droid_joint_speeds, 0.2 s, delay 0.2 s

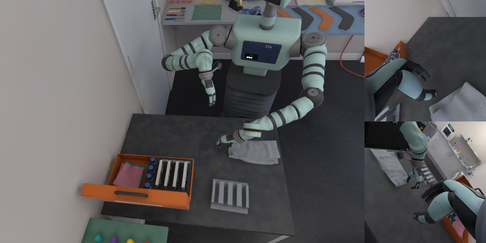R joints 49 61 -19 133 103 -111 74, 426 -185 222, 0 0 -100, 89 46 0, 36, tips 13 15 104, 18 64 105, 3 64 105. L joints 85 23 -83 62 119 -45 -20, 564 -72 47, 1 -5 -100, -25 97 -5, 30, tips 13 -17 104, 18 -60 106, 4 -61 105. Torso joints 244. Base. Camera 1118 -35 1010, -54 -25 -80, -32 94 -8

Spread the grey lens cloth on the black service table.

[0.00, 0.00, 0.00, 0.00, 0.00, 0.00, 0.00, 0.56, 0.000, 0.000, 0.000, 0.000, 0.000, 0.000, 0.000, 0.000, 0.000, 0.24, 0.12, -0.17, 0.25, -0.15, 0.04, 0.56, 0.62, 0.000, 0.000, 0.000, 0.000, 0.000, 0.000, 0.000, 0.000, 0.000, 0.000, 0.000, 0.000, 0.00]
